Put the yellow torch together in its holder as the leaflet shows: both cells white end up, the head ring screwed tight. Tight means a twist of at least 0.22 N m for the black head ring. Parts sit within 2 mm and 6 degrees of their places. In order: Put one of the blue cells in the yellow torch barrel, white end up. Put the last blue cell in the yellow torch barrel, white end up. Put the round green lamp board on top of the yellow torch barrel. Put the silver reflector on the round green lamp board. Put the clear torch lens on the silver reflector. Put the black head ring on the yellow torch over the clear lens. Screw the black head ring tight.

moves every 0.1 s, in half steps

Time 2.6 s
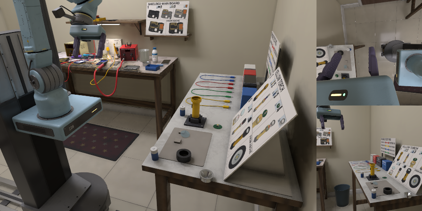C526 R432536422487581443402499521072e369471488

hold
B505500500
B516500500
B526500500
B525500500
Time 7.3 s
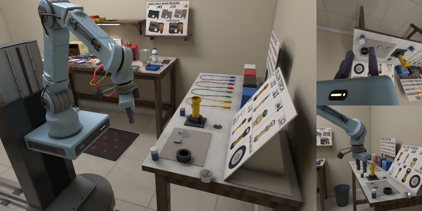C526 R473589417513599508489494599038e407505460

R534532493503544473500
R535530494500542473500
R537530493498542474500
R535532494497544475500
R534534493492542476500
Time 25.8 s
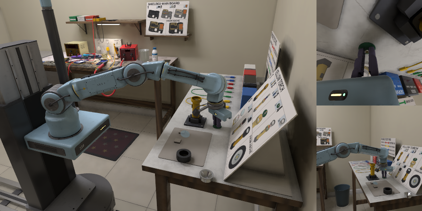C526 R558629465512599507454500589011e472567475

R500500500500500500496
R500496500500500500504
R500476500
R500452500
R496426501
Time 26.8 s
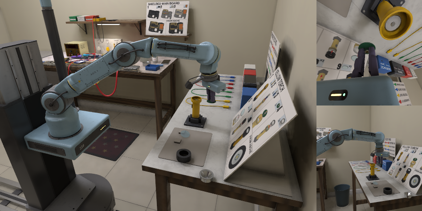C526 R549596469513599507454500589010e464547478

R437422533
R436436534e440418533
R447484529
R464532519
R485554506
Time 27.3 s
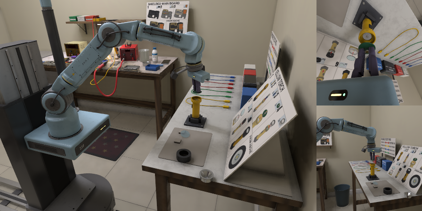C526 R536591476512599507454500589010e450528485

R495544504
R498526501
R500508500
hold
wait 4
R500504500
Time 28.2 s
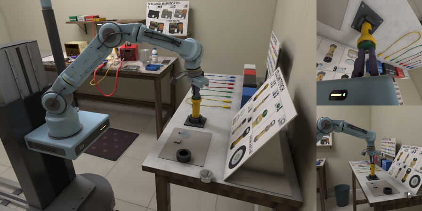C526 R535596476512599507454500589010e450529485

R502510499
R502514499
R500514500
R500514500
R500512500
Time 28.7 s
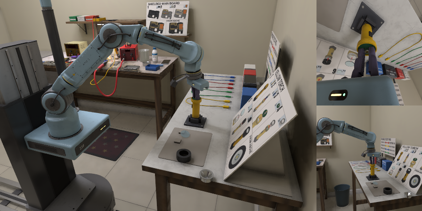C526 R536599476512599507454500589010e451530485

R500508500
hold
hold
hold
R500500500500500500514
R500500500500500500504
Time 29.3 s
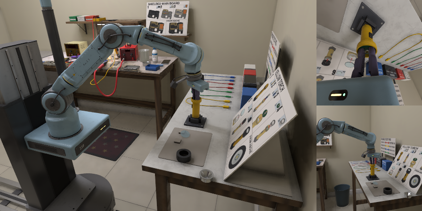C526 R536600476512599507454500589010e451530485

hold
R498498501
R498492501
R500480500
R500472500
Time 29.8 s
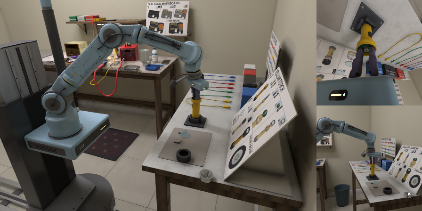C526 R536598476512599507454500589015e450529485

R500472500
R500478500
hold
hold
R500500500
hold
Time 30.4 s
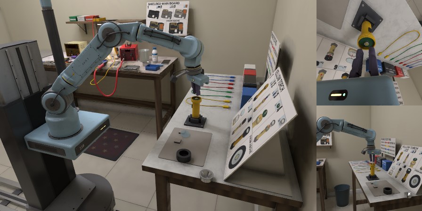C526 R535594476512599507454500589015e450528485

R500494493500502500540
R501484477500506497540
R499486451503512493540
R497504421505518489500
R496524402506520488500
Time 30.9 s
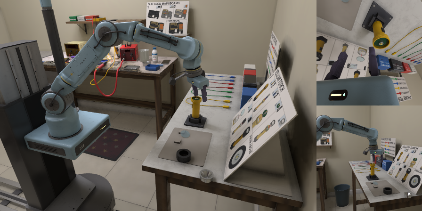C526 R535593463519598507463500593057e448527480

R497532396505524486500
R498532395504526485500
R498532395503526483500
R497532394503526483500
R497532394503528483500e500512456
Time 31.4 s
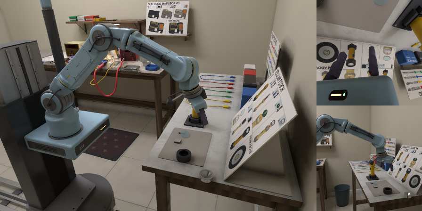C526 R535602434534594505486500599057e447528466

R497530394503528483500e501514457
R497532394500526483500
R496534392500526483500
R496532395498526484500
R495532397497524485500
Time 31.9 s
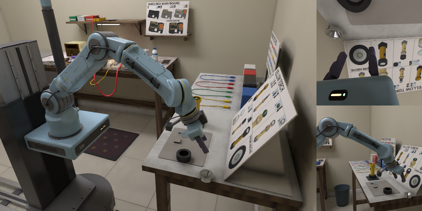C526 R534610406548588495511500599057e448534453

R496532406498522487500
R498532425499516488500
R499532451499512491500
R500526476
hold
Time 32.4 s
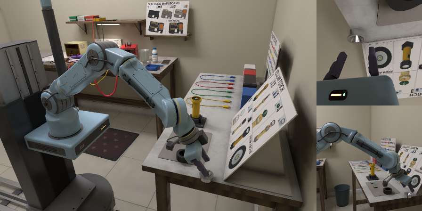C526 R534619391553584488522500598057e448541443

R500502497
hold
hold
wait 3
R502516503
R504530505
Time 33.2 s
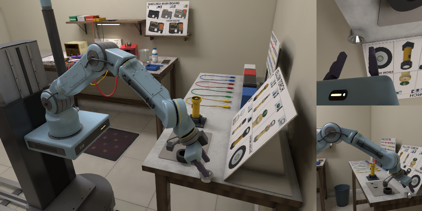C526 R534619391553584488522500598057e449541442

R504534505
R501528502
R499520498
R498510494
R498502494
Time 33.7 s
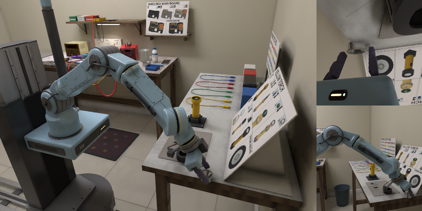C526 R534626391553584488522500598057e450544441

hold
hold
hold
R500500500500502500482
hold
R500500500500500500500
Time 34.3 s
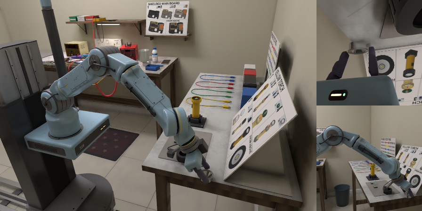C526 R534626391553584488523500597046e450544441

hold
R500500500
hold
R501488504500500500491
R501468514
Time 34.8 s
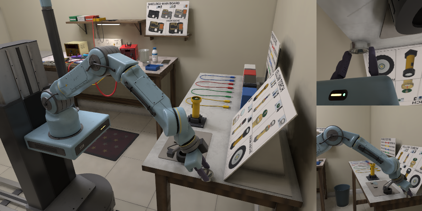C526 R534625391553584488523500597044e450544441

R501452539500498500500
R503448569500496500500
R505450593500496500500
R507454601500496500500
R505456603500494500500e489456574
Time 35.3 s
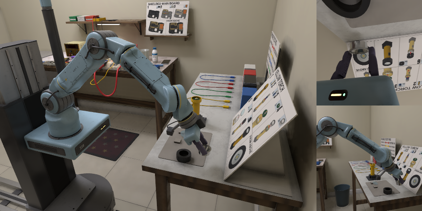C526 R535612410554584489520500598044e446531454

R505456603501494502500e488460575
R505454603501494502500
R505456603500494500500
R505458603500494500500
R506456604500494503500
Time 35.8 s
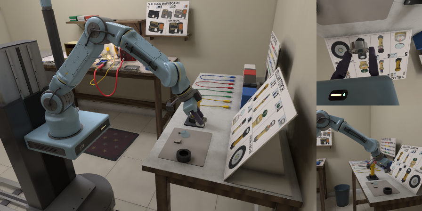C526 R536600438554584492515500599044e442522473

R506454604501494502500
R505456603500494500500
R503458604
R504460605500496500500
R506472597500494500500
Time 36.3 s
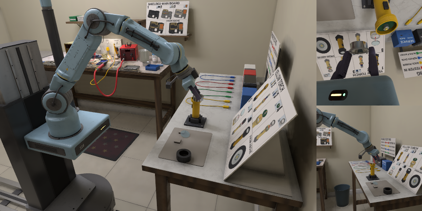C526 R537588466554584495510500599044e436516490

R504494588
R504520566500496500500
R502538530
R502536506
R500518500
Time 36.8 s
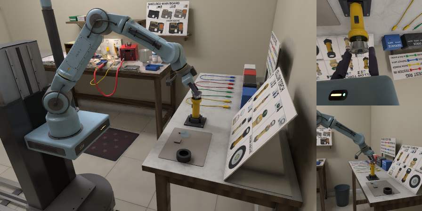C526 R538593480554584496507500600044e436517496

hold
hold
hold
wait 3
R500504500
R500508500497500500500
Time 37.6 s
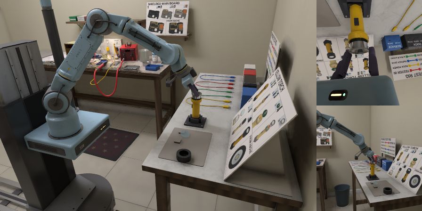C526 R537594480554584496507500600044e437517496

R502514499
R501514502499500498500
R500514500
R500510500
R502506499
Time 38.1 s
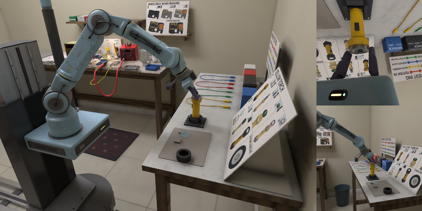C526 R538597480555583495507501600044e438518496

hold
hold
R500500500500500500515
R500500500500500500506
hold
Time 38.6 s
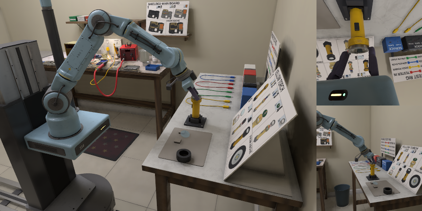C526 R538597480555583495507501600050e438518496

hold
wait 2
R500498503
R498480501501502504500
R495462494501508509500e494498519
R488464474503516518500
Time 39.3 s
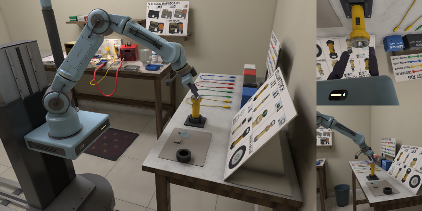C526 R537592479551586494511500599050e437518498

R479480454506524525500
R473496443508528529500
R472506444509528530500
R475514444509528530500
R476520446512530531500
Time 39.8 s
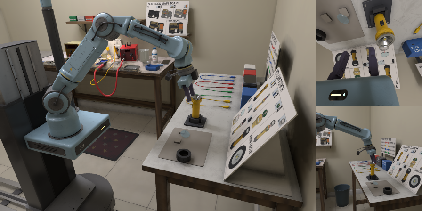C526 R530592464524597492537499593050e442522496

R476526450515530528500
R480532452515530528500
R484540457517528527500
R487550465519528526500
R491558474520530525500
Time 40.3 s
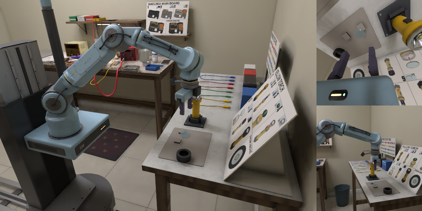C526 R525603453498600504561498579050e454533486

R497562482522530524500
R500566490524528522500
R501566492524526520500
R502558496518522514500
R502544496511514509500
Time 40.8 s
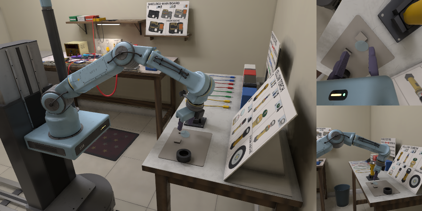C526 R526619451484595525579497562050e464548475

R501522502507506503500
R502508499503502500500
hold
R500500500
hold
hold
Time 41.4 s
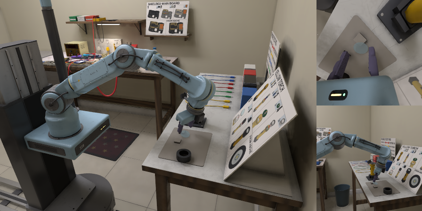C526 R526621451484595527580496560050e465551474

hold
hold
R500506500503490498500
R499514498505478494500e503506498
R497518500506472491500
R497516502506474491500
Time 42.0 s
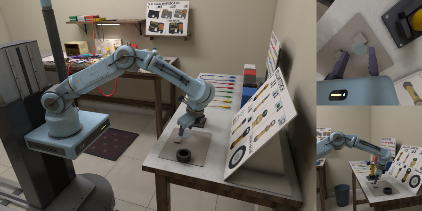C526 R525624451484595528569490572050e465551473

R497516502504484495500
R497516502
R496510501500498500500
R495502496
hold
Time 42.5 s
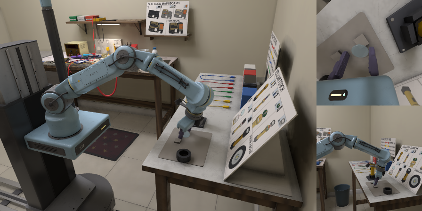C526 R524626451483594529565489575050e465551473

hold
hold
R500500500500500500486
hold
hold
hold
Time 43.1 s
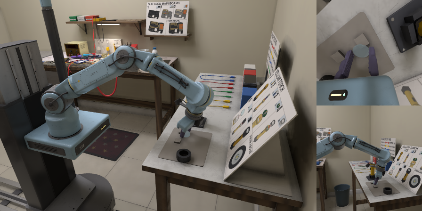C526 R524626451483594529565489575038e465551473

R500500500500500500497
R500500500500500500497
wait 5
R500480500500498500500
R498456501497496500500
R500432503493488497500
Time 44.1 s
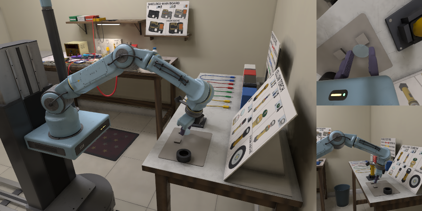C526 R524622451483595528564489576038e464549473

R503420510491480494500
R509414523490476493500
R514416537487474492500
R520422548487472492500
R523426555487470489500
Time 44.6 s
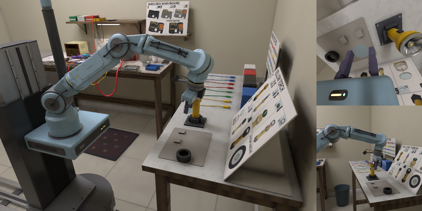C526 R527600458485598514544494589038e459540480

R528432559487470489500
R530436565489470488500
R533446570490472490500
R532462568492474489500
R525508551492476489500
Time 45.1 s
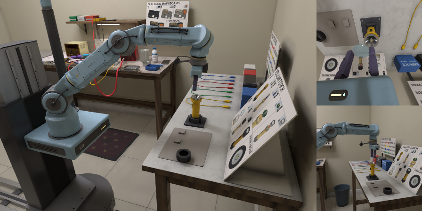C526 R535584476494600501519500598038e458538489

R512546526495480489500e492492533
R503556508497486492500
R500544503498492497500
R498522501499496498500
R500508500
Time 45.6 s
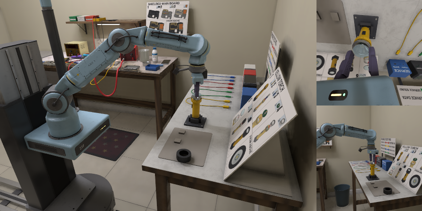C526 R537595479499600497507503600038e457537494

hold
hold
hold
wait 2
R498504501
R498508501
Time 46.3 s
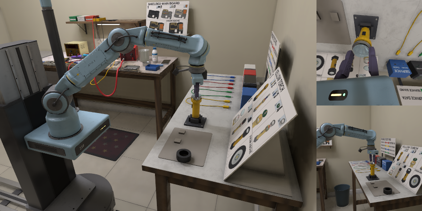C526 R536596479499600497507503600038e456537494

R498506501
R500504500
R500502500
hold
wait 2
R498500501
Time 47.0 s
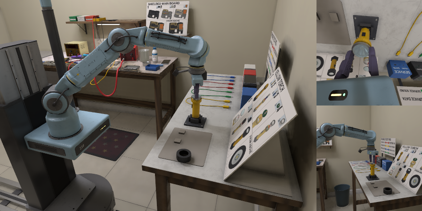C526 R536596479499600497507503600038e456537494

hold
hold
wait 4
R500500500500500500512
hold
hold
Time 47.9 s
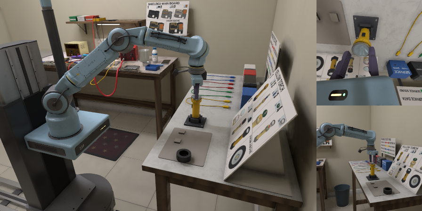C526 R536596479500600497507503600050e456537494

hold
R501500502
R501498502
R500488503
R500474503
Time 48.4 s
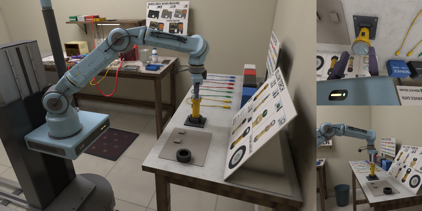C526 R536595480499600497507503600050e456536494

R500474503
R500488500
hold
hold
R495488489500492500515
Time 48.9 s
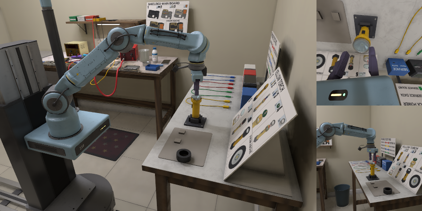C526 R536592480499600497506503600051e456536494

R487482475500482500500
R475494449502470499500
R467514427502458499500
R461526415500452500500
R460530413500450500500
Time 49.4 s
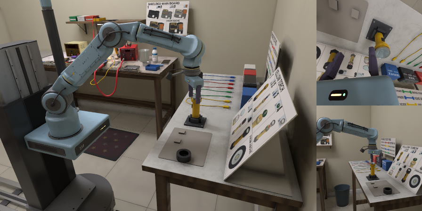C526 R528594463501600498471502596065e451529486

R460530410500448500500
R460530410500448500500
R461530412500446500500
R463532411501446502500
R463530408501448502500e492502444
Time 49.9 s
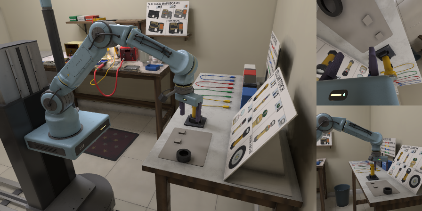C526 R518602438501600499429501570065e446526470

R466530409500448500500e492506444
R467532410500450500500e491510440
R468536412501452502500e493516439
R474538423501458502500
R479540436500464500500
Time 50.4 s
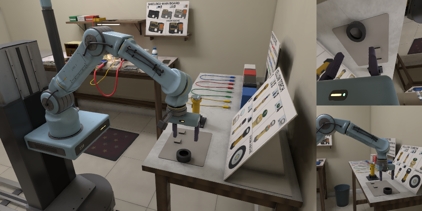C526 R510612416500600500406500533065e444529454

R487542462500474500500
R494540482500484500500
R499522496500492500500
R499508498
hold
hold
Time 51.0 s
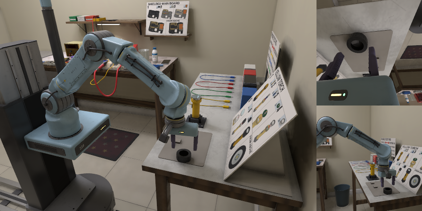C526 R509618412500600500403500523065e445533449

hold
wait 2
R499514496
R498528494
R498532497
R500526500
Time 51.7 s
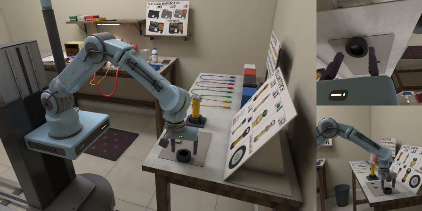C526 R508623411500600500403500523065e446534448

R504524499
R506520498
R504512499
hold
hold
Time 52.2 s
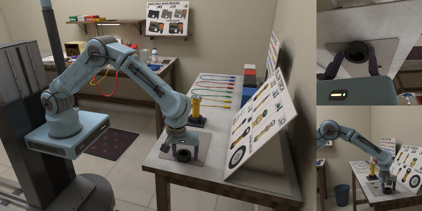C526 R509627411500600500403500523065e447537447

hold
R500500500498500501478
hold
hold
hold
hold
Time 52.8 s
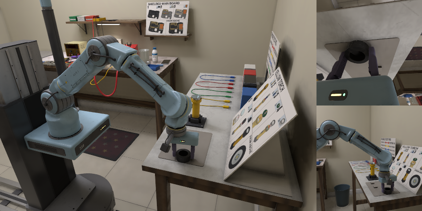C526 R509627411499600499403499523052e448537448

hold
R502488503500498500500
R503470508500494500500
R509452526500484500500
R516442550502472499500
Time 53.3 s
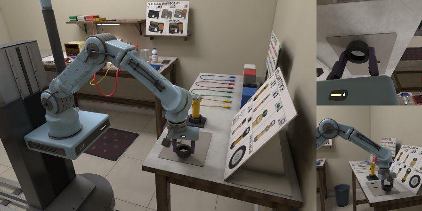C526 R510621413499600500401499517052e446534449

R525440568502460499500
R527442574500452500500
R529444578500448500500
R530444579500448500500
R532444578501448502500
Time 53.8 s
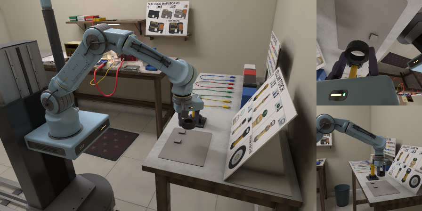C526 R517606433500600500404500474052e444528458

R535444579501446502500e507494534
R535446579502446499500e510498535
R535448579502448499500
R530454569500456500500
R523466552501468502500
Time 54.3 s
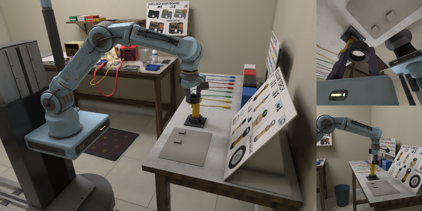C526 R526591454500600500427500432052e446527466

R519474543501474502500
R518478539500476500500e510512490
R519486543500476500500e511520470
R518500539500476500500e516528464
R519514540500476500500e520534466
